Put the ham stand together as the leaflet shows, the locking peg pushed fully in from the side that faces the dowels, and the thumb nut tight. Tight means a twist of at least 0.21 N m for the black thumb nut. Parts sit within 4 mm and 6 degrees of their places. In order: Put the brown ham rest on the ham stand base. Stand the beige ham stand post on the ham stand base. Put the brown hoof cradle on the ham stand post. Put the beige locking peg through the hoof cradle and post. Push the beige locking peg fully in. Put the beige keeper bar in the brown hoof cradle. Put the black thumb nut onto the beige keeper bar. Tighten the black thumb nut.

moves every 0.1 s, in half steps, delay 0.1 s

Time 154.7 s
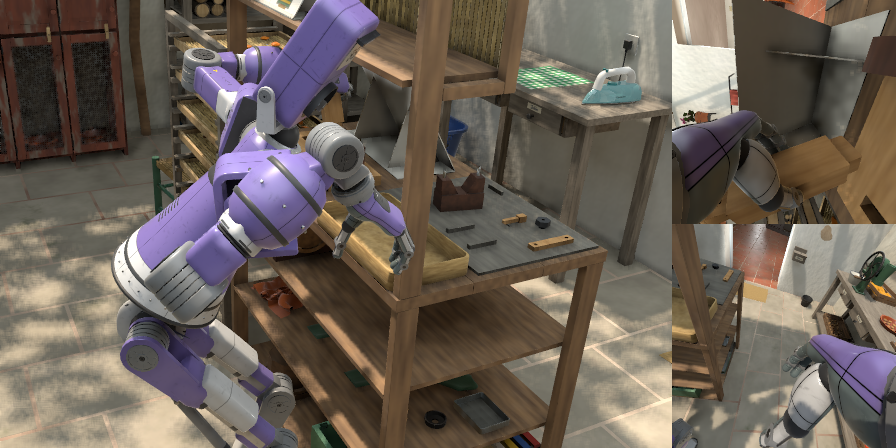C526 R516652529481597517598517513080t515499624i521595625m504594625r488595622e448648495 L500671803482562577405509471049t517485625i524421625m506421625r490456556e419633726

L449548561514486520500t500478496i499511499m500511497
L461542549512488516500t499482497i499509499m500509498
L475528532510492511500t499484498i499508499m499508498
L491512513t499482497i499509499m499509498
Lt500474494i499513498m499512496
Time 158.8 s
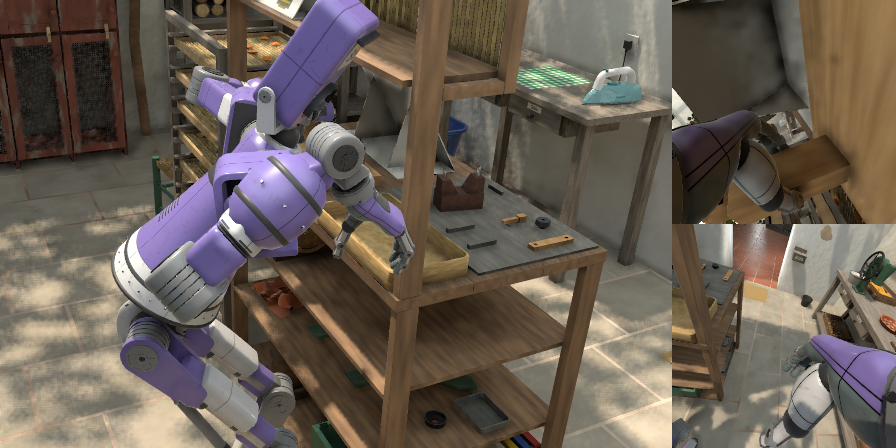C526 R516652529481597517598517513080t515499624i521595625m504594625r488595622e448648494 L488689816465535587407500462054t516488625i524419626m507419625r490456556e422645730

Lt499510500i500490500m500489500r500501505
Lt499511500i500489500m500489500r500501505
Lt499507500i500494500m500494500r500501505
Lt500497500i500502500m499504500r500502506
Lt500497500i500503500m499505500
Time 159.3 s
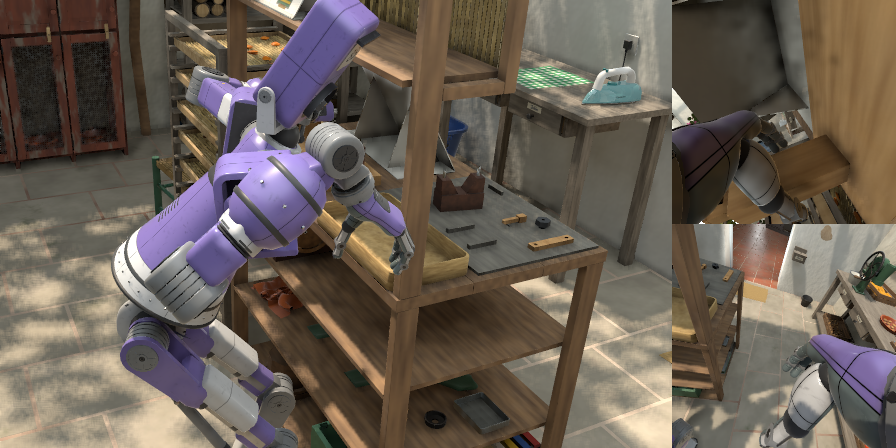C526 R516652529481597517598517513080t515499624i521595625m504594625r488595622e448648494 L488689816465535587407500462077t515499625i524407626m507408626r490458562e422645730

Li500503500m500505500
Lt500497500i500503500m500503500
hold
Li500503500
Lt500501500i500499500
Lt500490500i500504500m500506499r500500499
Lt500500499i500500499m500500499r500500501
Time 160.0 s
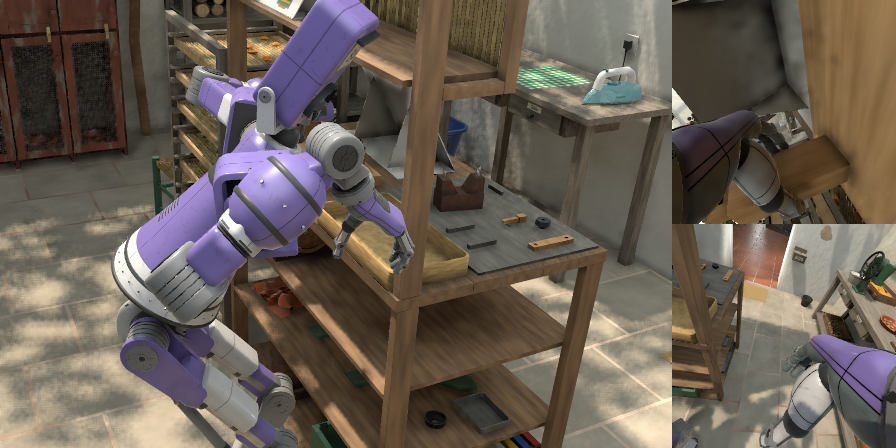C526 R516652529481597517598517513080t515499624i521595625m504594625r488595622e448648494 L488689816465535587407500462065t515494625i524413626m506414626r490460566e422645730

Lt500493500i500503500m500504500r500501500
L501498497t501487498i499507499m500505499r500500499
L504490489t500491500i499504500m500503500
L511480475t500505500i500496500m500494500r500499500
L521462450t499513500i500490500m500489500r500500501
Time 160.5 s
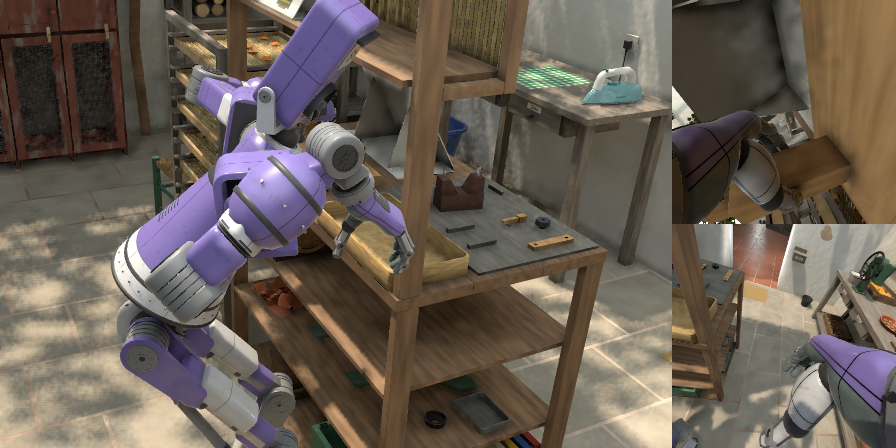C526 R516652529481597517598517513080t515499624i521595625m504594625r488595622e448648494 L489688814465535587407499462052t516485624i523418625m506418625r490460565e422645730

L530450431497500499500t499505500i501499500m500499500
L535450429486504493500t500506500i500497500m500497500e489484490
L542458434473510488500t500506500i500495500m500495500e489488492
L550462433464518484500e494480492
L558462426460524481500m500496500e494478492
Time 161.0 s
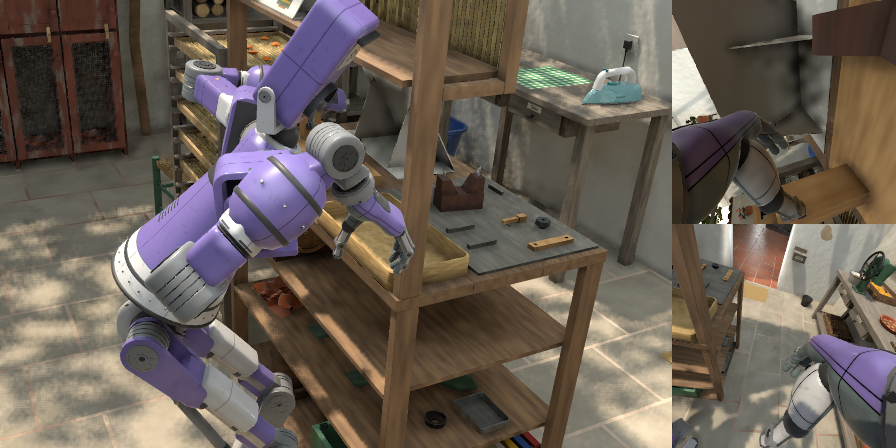C526 R516652529481597517598517513080t515499624i521595625m504594625r488595622e448648494 L499677797472548583405501467074t515497625i524409626m506409625r490460566e419641728

L562466420459528479500e495486494
L563472422462532480500
L566480423464538479500
L567486427466544478500
L568490429467548476500e505514506
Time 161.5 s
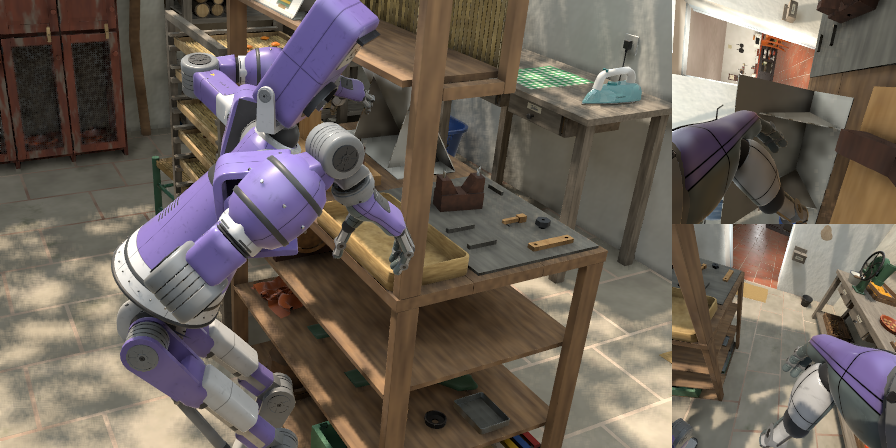C526 R516652529481597517598517513080t515499624i521595625m504594625r488595622e448647495 L517671775506577564401511495079t515500625i524407625m506407625r490460566e418636726

L571494430468552475500e514532516
L573498435475552479500e528546527
L578500435475554481500
L581502436478554486500
L584502434481556491500
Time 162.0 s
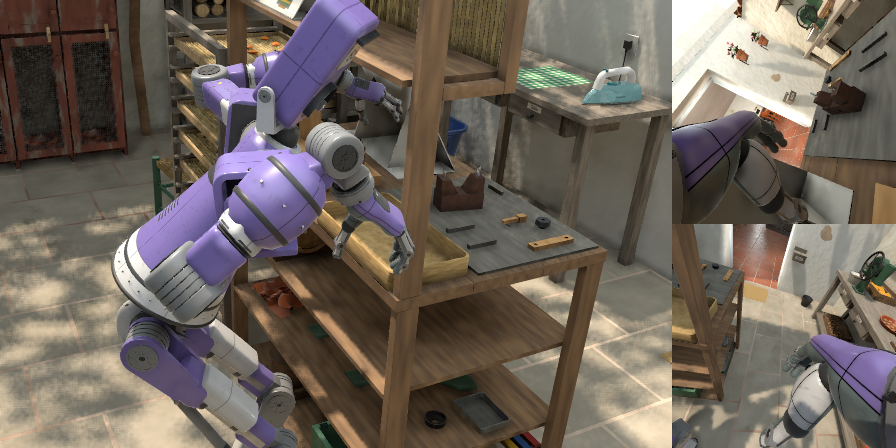C526 R516652529481597517598517513080t515499624i521595625m504594625r488595622e448648495 L538670755544584530413533536079t515500625i524407625m506407625r490460566e424645732

L584500434484554499500
L585500436488552503500
L587504435496550511500
L589508434501548517500
L588514433508546523500
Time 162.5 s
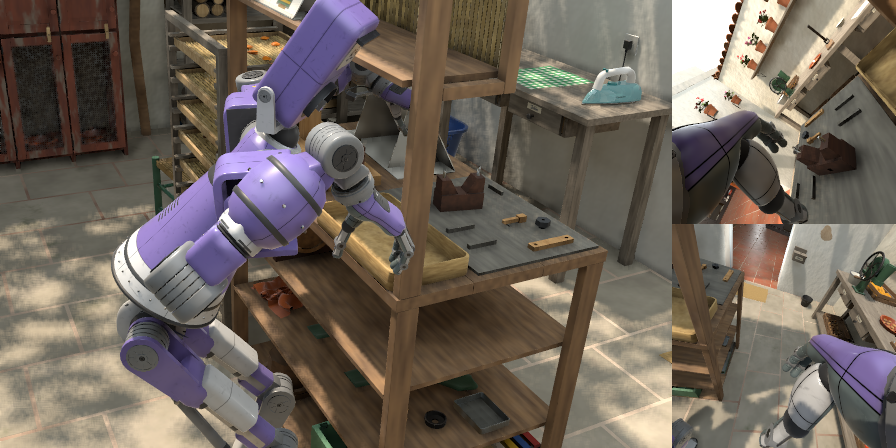C526 R516652529481597517598517513080t515499624i521595625m504594625r488595622e448648495 L562670736548588498438536570079t515500625i524407625m506407625r490460566e452650742

L586518434514546526500
L582522435522544527500
L581528436528542527500e651480459
L564528448527534520500e619478453
L546520461523524516500
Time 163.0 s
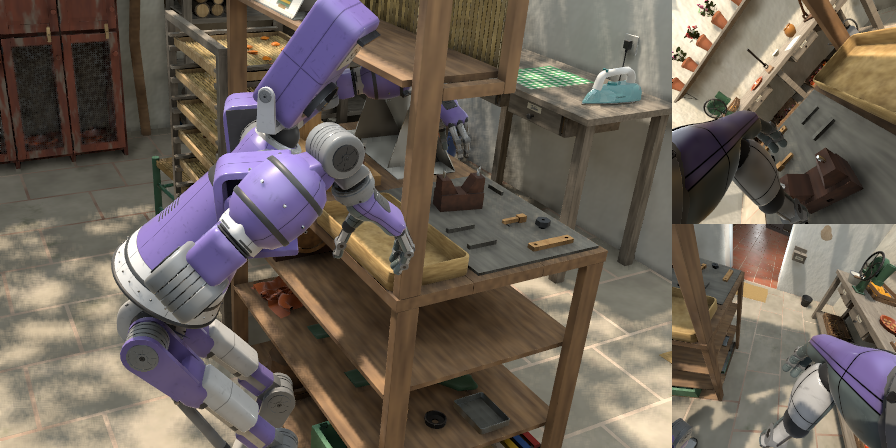C526 R516652529481597517598517513080t515499624i521595625m504594625r488595622e448648494 L583677719524597499467509594079t515500625i524407625m506407625r490460566e493646738

L524512480513512509500
L508504494505504502500
hold
hold
L500520500t500498500i500503500m500503500
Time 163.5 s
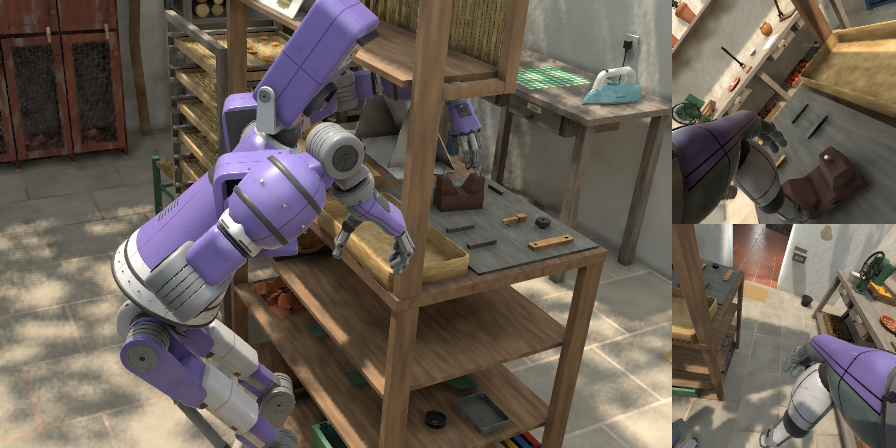C526 R516652529481597517598517513080t515499624i521595625m504594625r488595622e448648494 L587679716518598505475500597079t515500625i524407625m506407625r490460566e505644732

L500540500t500496500i500505500m500505500
L499550503i500505500m500505500
L498552501t500496500i500505500m500505500
L500554500t500496500
L500554500t500496500
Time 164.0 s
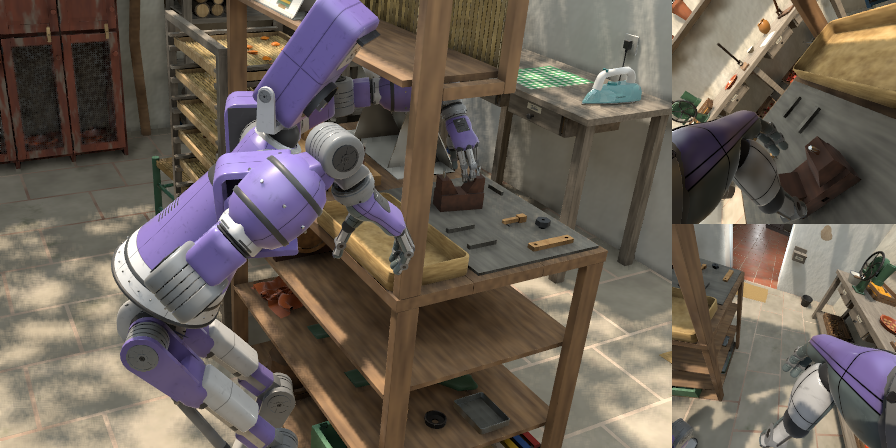C526 R516652529481597517598517513080t515499624i521595625m504594625r488595622e448648495 L587691716518598505475500597068t515496625i523413625m506413625r490460566e504648733

L500552500t500490500i500505500m500505500r500500499
L500550500t500499500i500501500m500501500r500500501e498512501
L500540500t500501500i500499500m500499500
L500524500t500499500i500503500m500502500r500500501
L500512500t500493500i500505500m500505500
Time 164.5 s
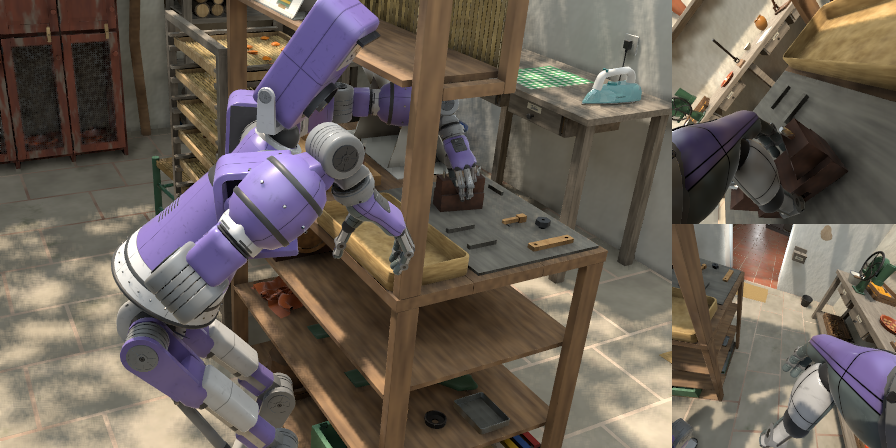C526 R516652529481597517598517513080t515499624i521595625m504594625r488595622e448648494 L587703716518598505475500597061t515491625i523415625m506415625r490460566e503652733

L500506500t500491500
Lt500496500i500505500m500505500
Lt500501500i501500500m501500500
Lt501483497i500508499m500508498r500500498
Lt503465490i499517497m499516495r500500497
Lt505453483i498524495m499523493r500500497
Lr500500497
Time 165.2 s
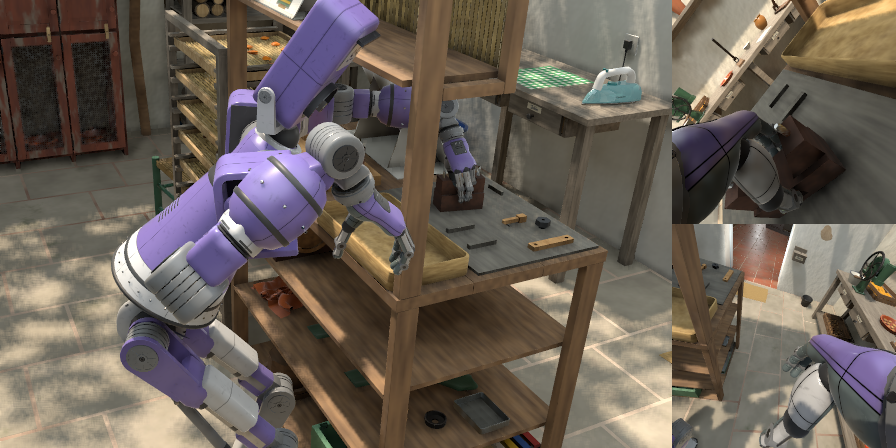C526 R516652529481597517598517513080t515499624i521595625m504594625r488595622e448648494 L587704716518598505475500597049t515484624i524421625m506421625r490460565e503653733

L500496500t505454482i497526494m499525492r500500497
L500488500t504457485i497524495m499523494r500500497
L500474500t503464489i498520496m499519495r500500497
L499458498t502471492i499516497m500515496r500499497
L501454497502492504500t501479496i500512499m500511498r500499497
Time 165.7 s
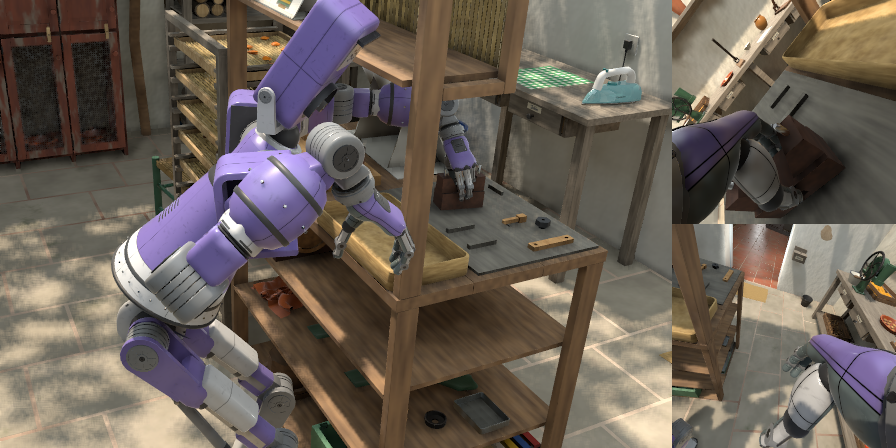C526 R516652529481597517598517513080t515499624i521595625m504594625r488595622e448648494 L587702716518598505475500597048t516484625i523421625m506421625r490460560e503652733

L505464497503478512500t500485497i500509499m500508498r500499497
L507474497505466520500t500488498i500507499m500507498r500499498
L509478496505456524500i499507499
L511478495503450525500t501481497i499510499m500509498r500499500e521474488
L513478494501448526500t502469493i498515498m500514497e517472485
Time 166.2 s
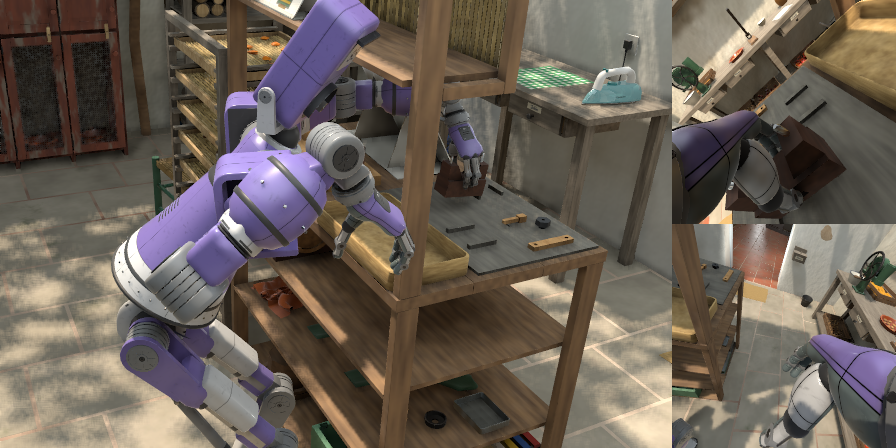C526 R516652529481597517598517513080t515499624i521595625m504594625r488595622e448648494 L588694716504599510454492588049t515486624i524421625m506421625r490458556e505648732

L515478493502448523500t504455485i498523495m500521493
L515480493501446522500m499522493
L513482490502446519500t504457485
L512486488501446517500t504460487i498522495m499520494
L511488486504446514500t503466490i498519496m500518495r500499499
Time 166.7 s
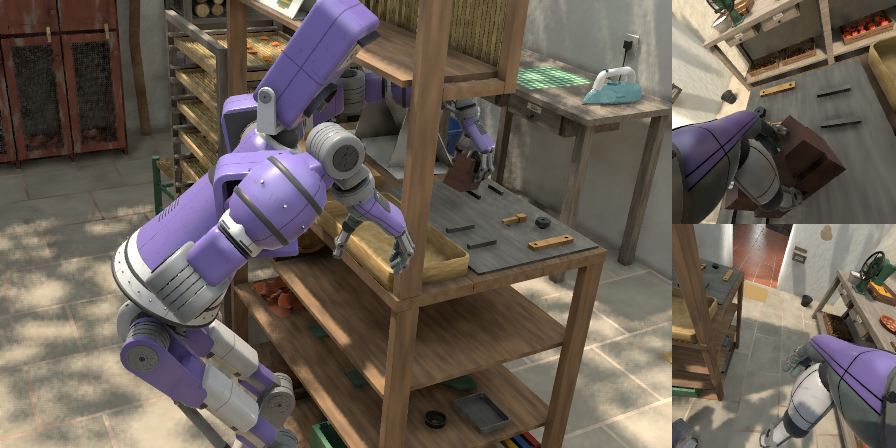C526 R516652529481597517598517513080t515499624i521595625m504594625r488595622e448648494 L591689714477597507420477555048t515484624i524421625m506421625r490457556e511642728

L508490485506442513500t502472493i499515497m500515496e505480491
L502492486507442510500t501478495i499512498m500512497e500478496
L495496485510442507500t501482497i499510499m500510498e496478500
L487500486512444501500t501485497i499509499m500508498e484480508
L480504485513442499500t501482497m499509498
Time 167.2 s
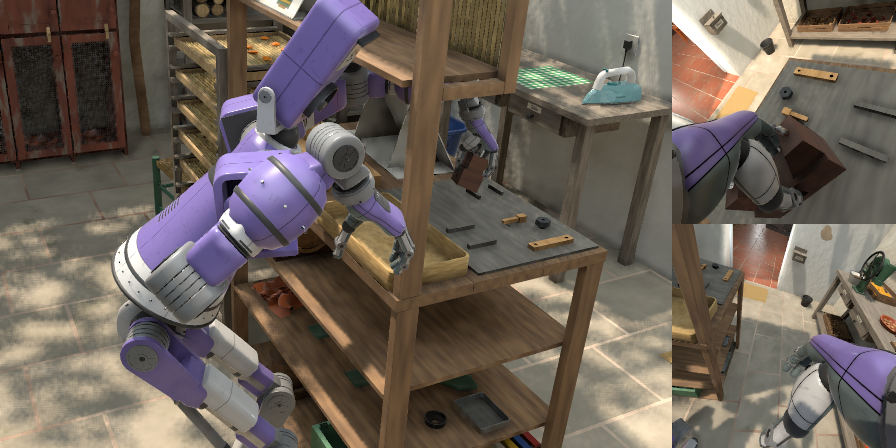C526 R516652529481597517598517513080t515499624i521595625m504594625r488595622e448648494 L591687710466594496406466507049t515485624i524421625m507421625r490456555e512637726

L474508486514444496500t502476495i499513498m499512497
L470514488517444494500t503466492i498518497m499517496
L466520489518446492500t504460488i498521496m500520494
L463526491521448488500
L461532492524448489500t503462488
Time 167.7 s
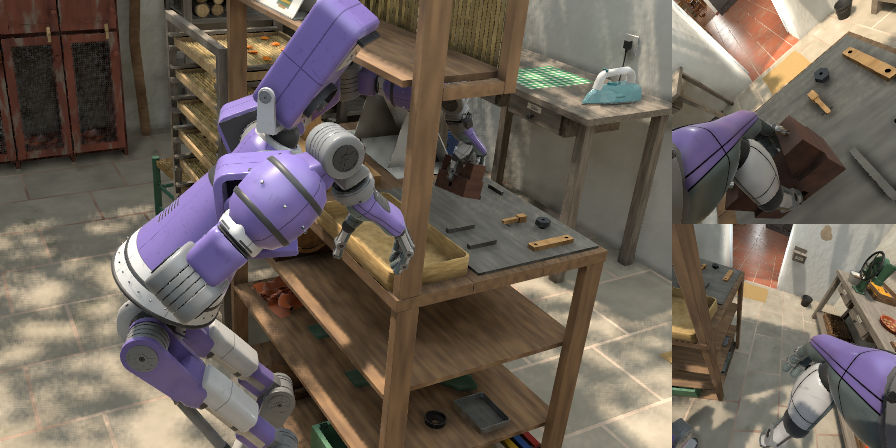C526 R516652529481597517598517513080t515499624i521595625m504594625r488595622e448648494 L585690706474596494415474455048t515484624i523421625m506421625r490456555e507634729

L465534492525450488500t503465490i498519496m499518495e515494489
L469536490526456490500t503468492i498517497m499516496
L472532493523462492500t502472494i499515498m499514497
L480524496515474495500t502476495i499513498m500512497
L491510500508488498500t501479496i499511498m500511497
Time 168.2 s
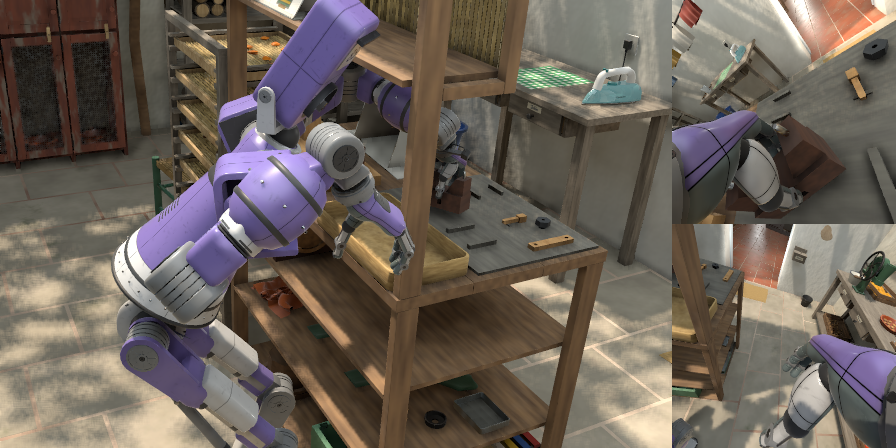C526 R516652529481597517598517513080t515499624i521595625m504594625r488595622e448648494 L576699704484598507441496420048t515484624i523421625m506421625r490456555e510634727

Lt501482497i499510499m500510498
Lt501481497
Lt502474495i499513498m499512497
L502500510501500502500t502468492i499516497m499516496
L505502529t503466491i499517497m499516495
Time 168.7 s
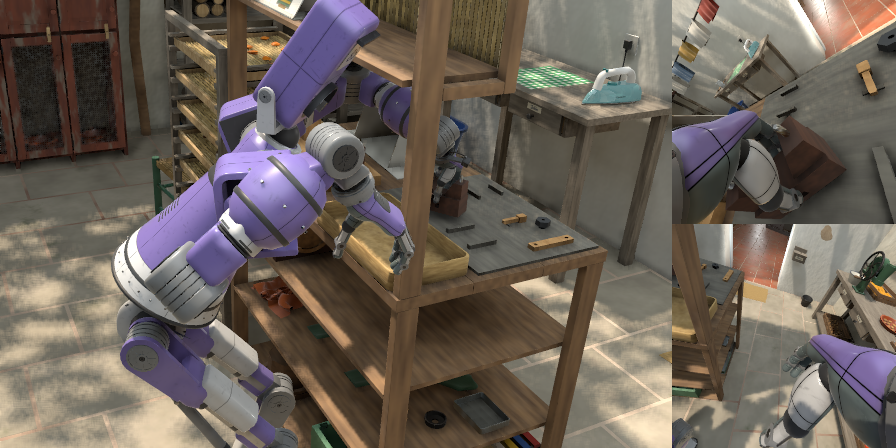C526 R516652529481597517598517513080t515499624i521595625m504594625r488595622e448648494 L575701705484598510445500417049t515485625i524422626m506422626r490456555e512635726

L507504543502498504500t503467491
L508504549502498504500t502468492i498516497
L507506539504500503500t502469493m500515496
L502510519503500501500t502471493i499515497m500514496
L500510504t501473494i499514498m500513497
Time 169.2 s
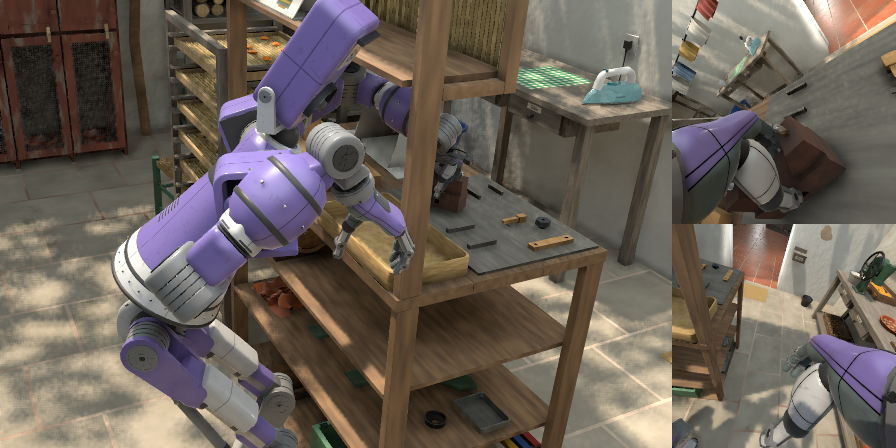C526 R516652529481597517598517513080t515499624i521595625m504594625r488595622e448648495 L576702715481598512446500416048t516485625i523422625m506422625r490456555e510637728

L500508500t501475495i499512498m500512497
L500506500t500487498i499506499m500506498
Lt501500500i499500500m500501500
Lt500501500i500499500m500499500
Lt500501500i500499500m500499500
Lt500501500i500498500m500498500
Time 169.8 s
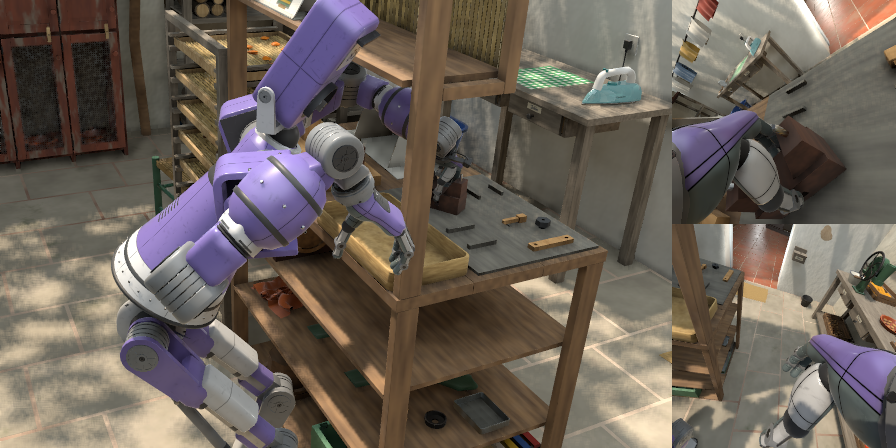C526 R516652529481597517598517513080t515499624i521595625m504594625r488595622e448648494 L576704715481598512446500416053t515488625i523420625m506420626r490456555e510638728

Lt500502500i500497500m500497500
Lt500508500i500492500m500492500r500502504
Lr500501505
Lt500504500i500496500m500496500r500501505
Lr500501505
L500492500t500503500i500496500m500496500r500501505e499488498
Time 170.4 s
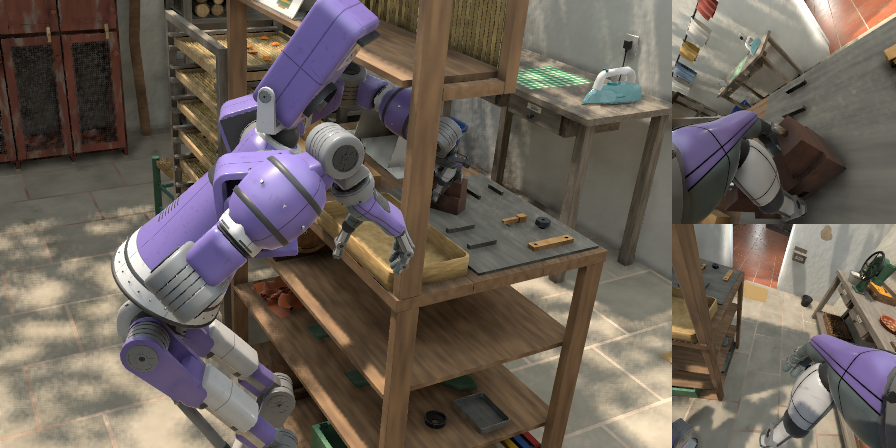C526 R516652529481597517598517513080t515499624i521595625m504594625r488595622e448648494 L576704715481598512446500416067t515495625i523412625m506412626r490458561e510638728

L500480500r500501504
L501458497r500501503
L499436498
L500424500
L500426500
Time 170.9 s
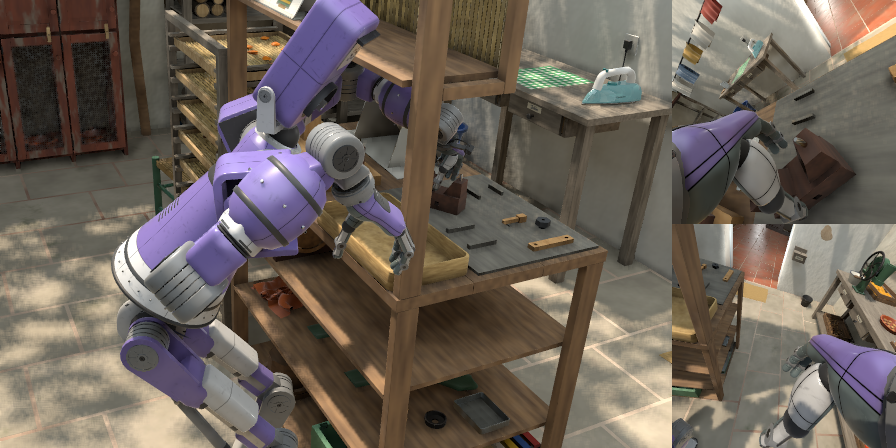C526 R516652529481597517598517513080t515499624i521595625m504594625r488595622e448648495 L576694715482598512446500416074t515497625i523409626m507409625r490460566e508634728

L501438497498506496500t500502500i500498500m500498500
L502456495497518488500e471484513
L503466488494528483500e460496523
L504466476490538478500t500501500e454516530
L511466462486544475500e458524528
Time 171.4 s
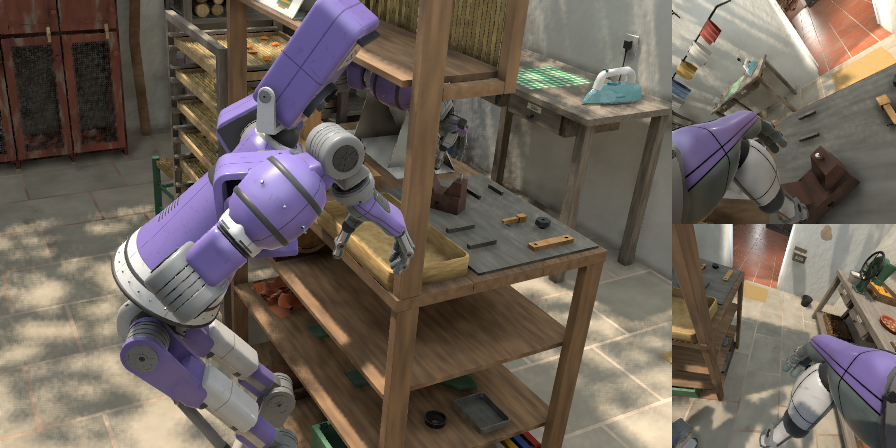C526 R516652529481597517598517513080t515499624i521595625m504594625r488595622e448648494 L577680713493599511433503426078t515499625i523407626m507407625r490460566e502630731

L518470443486546474500
L521474431483546473500
L519480427481542474500
L516484435485536476500
L513488448486530480500
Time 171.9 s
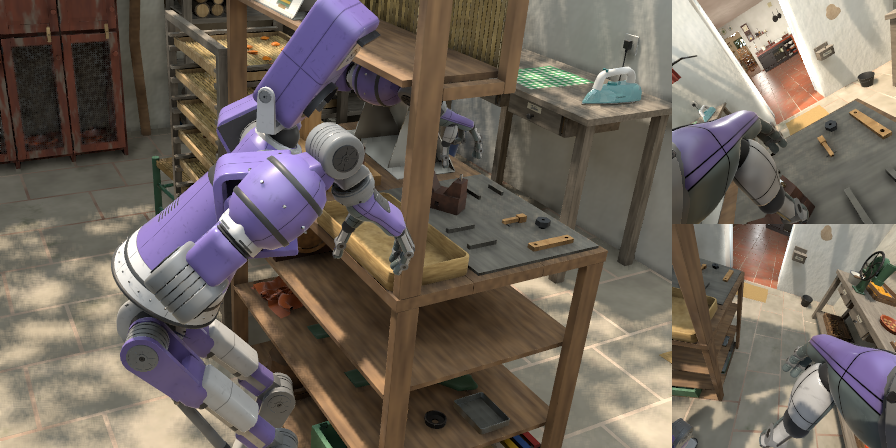C526 R516652529481597517598517513080t515499624i521595625m504594625r488595622e448648494 L583672696519598494411514457078t515500625i523407626m507407625r490460566e494635736

L508492465489520485500
L504496485
hold
hold
L500502500
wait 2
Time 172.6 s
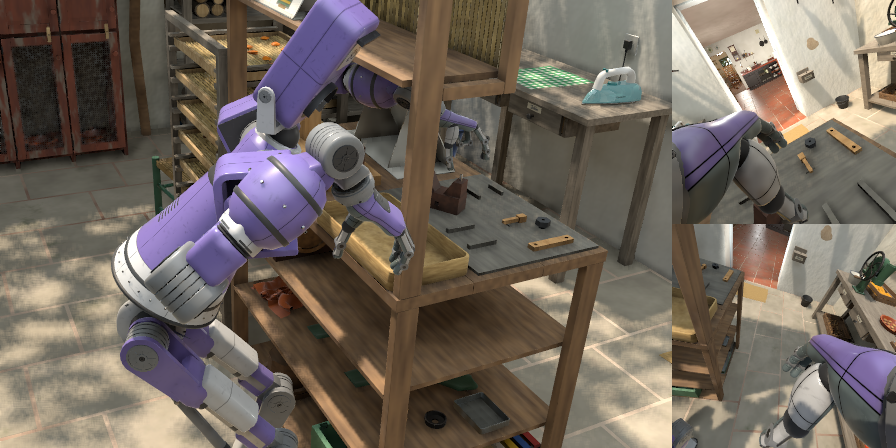C526 R516652529481597517598517513080t515499624i521595625m504594625r488595622e448648494 L585671689526596486408520467078t515500625i523407626m507407625r490460566e492637737

L500502500
hold
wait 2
B500500504
B499501516
B499501533
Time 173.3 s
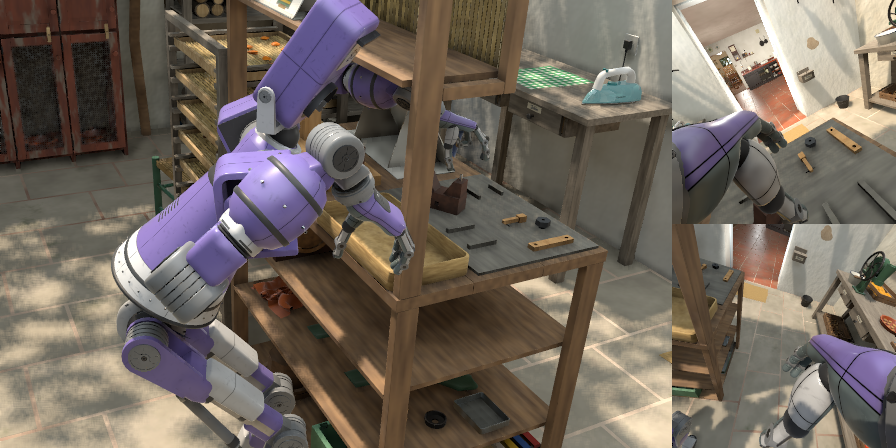C526 R516652529481597517598517513080t515499624i521595625m504594625r488595622e449648494 L585671690526596486408520466078t515500625i523407626m507407625r490460566e492637737

L499500503 B498501549
B498502560
B497502565
B497502569
B498502565
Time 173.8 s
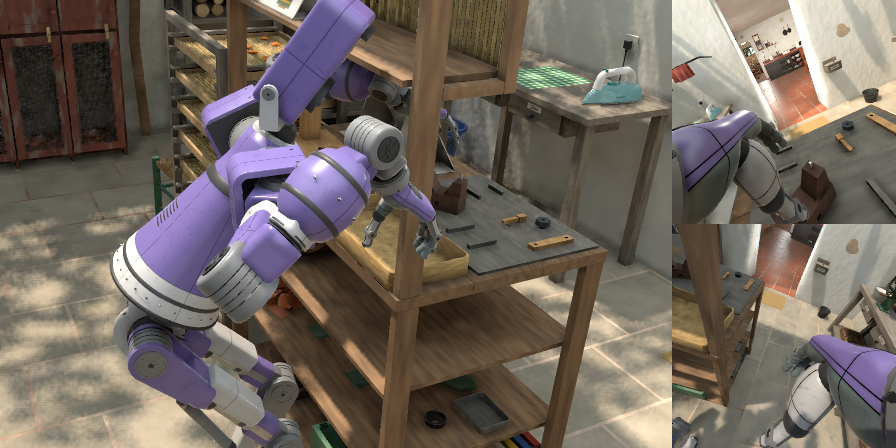C526 R530652543478597513594517531080t515499624i521595625m504594625r488595622e470648497 L568671714528596491416520450078t515500625i523407626m507407625r490460566e467637744

B498502556
B498501543
B499501529
hold
hold
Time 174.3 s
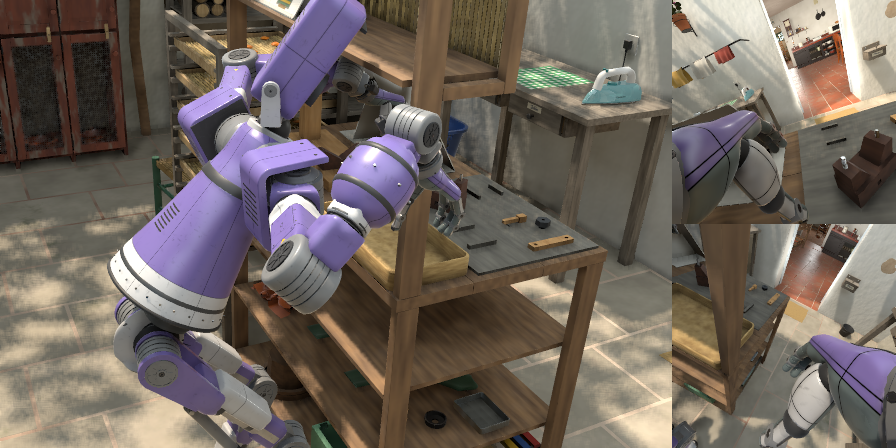C526 R541652561476597508586518548080t515499624i521595625m504594625r488595622e491648504 L545671735529596497427520435078t515500625i523407626m507407625r490460566e441637746

hold
hold
hold
hold
L521526497490504487500
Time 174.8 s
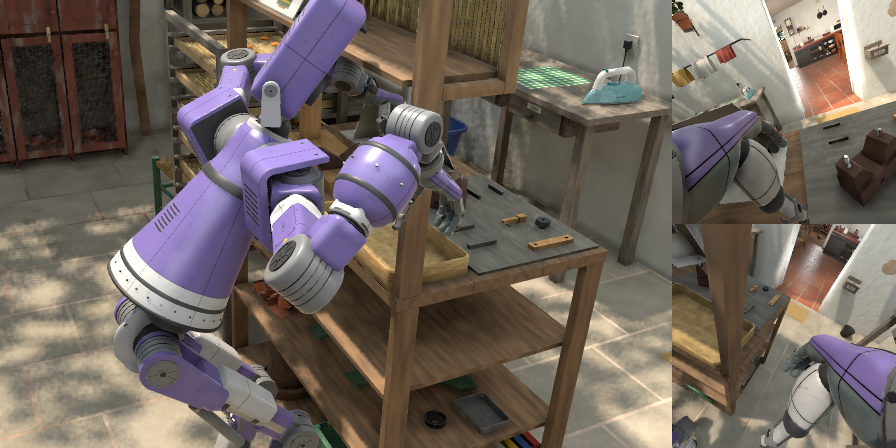C526 R541652561476597508586517548080t515499624i521595625m504594625r488595622e491648504 L545671736529596497427520435078t515500625i523407626m507407625r490460566e441637746

L540554492478508473500
L549578492467508462500
L549586491460506457500
L534584482450500459500
L518568476444492464500
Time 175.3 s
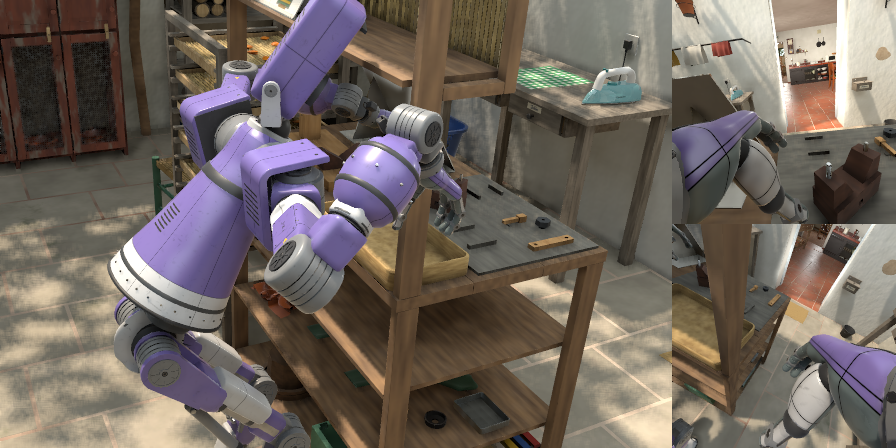C526 R541652561476597509586517548080t515499624i521595625m504594625r488595622e491648504 L556685733551583475429524434078t515500625i523407626m507407625r490460566e441647747

L509550476444484471500
L505538478445480477500
L506524480453482480500
L507516486464484484500e500534496
L504506494481490491500
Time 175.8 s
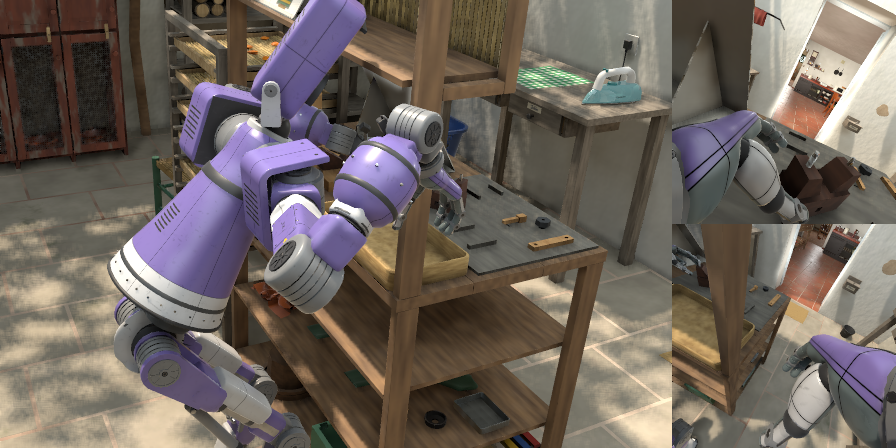C526 R541652561476597509586517548080t515499624i521595625m504594625r488595622e491648504 L560696726573548452443505418078t515500625i523407626m507407625r490460566e440662746

L501502497
hold
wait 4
L502498499
hold
hold
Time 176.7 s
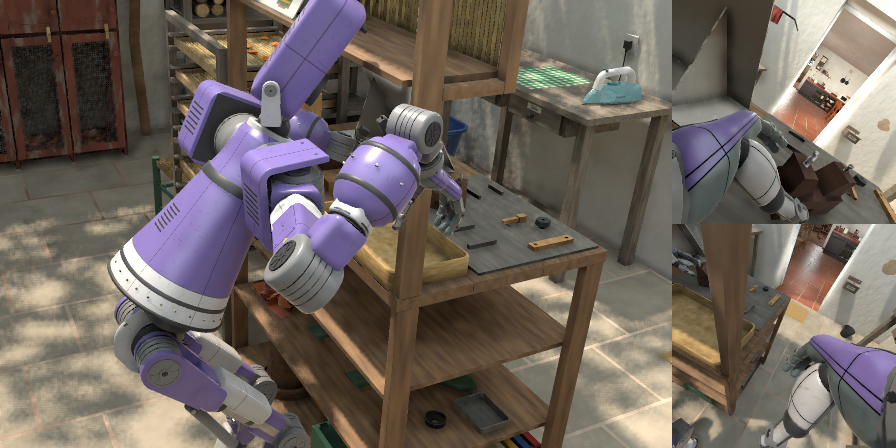C526 R541652561476597508586517548080t515499624i521595625m504594625r488595622e491648504 L561697725577541451447500415078t515500625i523407626m507407625r490460566e440664746

hold
L511512490t500496500i500504500m500505500
L525526482e528532494
L538536473501500497500i500504500m500505500e539550489
L544540471t500496500i500504500m500504500e543556484
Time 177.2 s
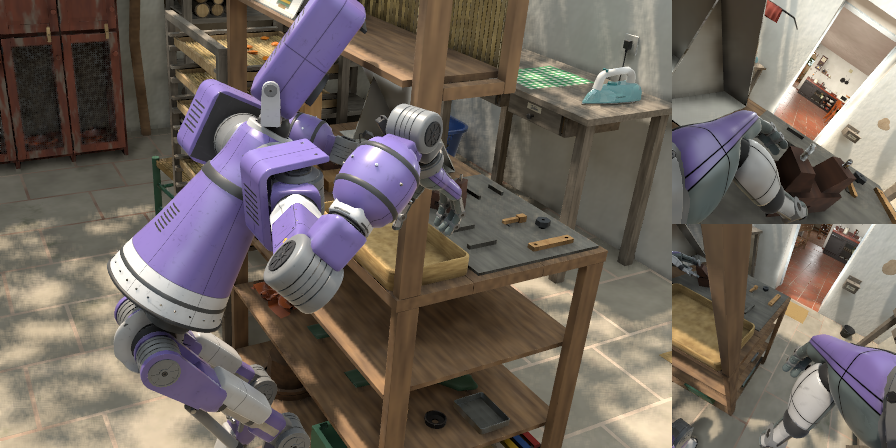C526 R541652561476597508586517548080t515499624i521595625m504594625r488595622e491648504 L565700722577541451446500416071t515497625i523410625m506411625r490460566e443666745

L535528479500500500500i500504500e533540487
L519516489t500499500i500499500m500501500e520520491
L506506495t500490500i500505500m500506499r500500499
L501502497t501477498i500511500m500512498r500500497
Lt502468495i499517499m499515497
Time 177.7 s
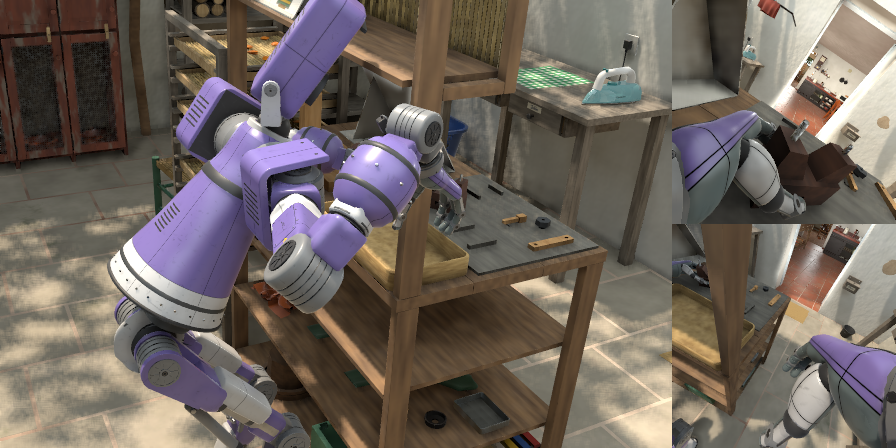C526 R541652561476597508586517548080t515499624i521595625m504594625r488595622e491647504 L571706718577541451446500416058t515489625i523415626m506417625r490460566e450675742

Lt499504500i501500500m500499501r500500501
Lt500493499i500504499m500504500r500500502
Lt502475494i499513498m500513497r500500499
Lt504457486i498522496m499522494r500500497
Lt505454483i498524495m499523493
Lt505453481i498525494m499525492r500500497
